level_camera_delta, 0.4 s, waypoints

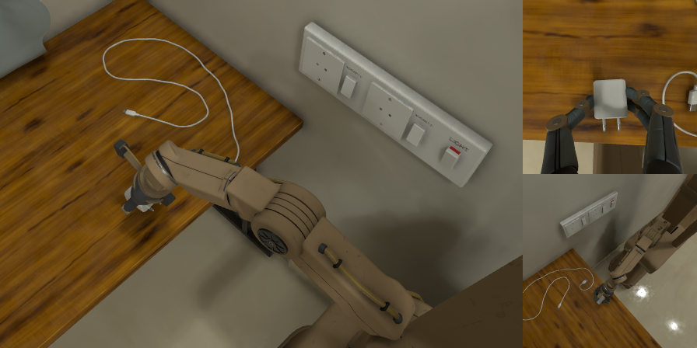R -182 894 495, -33 90 27, 63 0 77, 34, tips 0 -24 122, 10 24 123, -10 25 123. Camera 932, 3 85 52, 100 -4 0

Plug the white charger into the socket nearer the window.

R521499493499448498485t500523491i500480494m500480494
